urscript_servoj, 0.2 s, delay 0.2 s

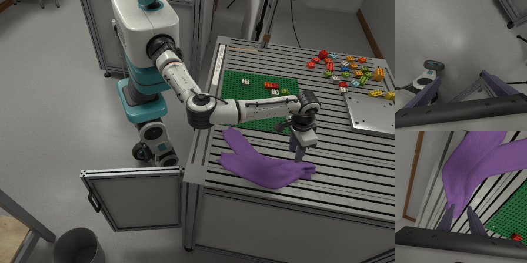R joints 38 97 -35 78 93 -83 -3, 376 -677 1034, 20 -9 -98, 24 97 -4, 38. L joints 54 61 -122 106 39 -41 9, 235 331 623, 0 1 -100, 92 40 0, 128. Torso joints 402. Base. Camera -195 -1000 1790, 29 56 -77, 91 -40 5
servoj([0.6657, 1.7011, -0.6046, 1.3565, 1.6270, -1.4410, -0.0524]) # right
rq_move(179) # right
servoj([0.9346, 1.0633, -2.1311, 1.8413, 0.6725, -0.7164, 0.1511]) # left
rq_move(0) # left
set_torso([0.402])
set_base([0.000, 0.000, 0.0000])

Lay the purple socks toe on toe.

servoj([0.7443, 1.9778, -0.8796, 1.6144, 1.8582, -1.3383, -0.3164]) # right
servoj([0.9336, 1.0619, -2.1309, 1.8400, 0.6719, -0.7160, 0.1518]) # left
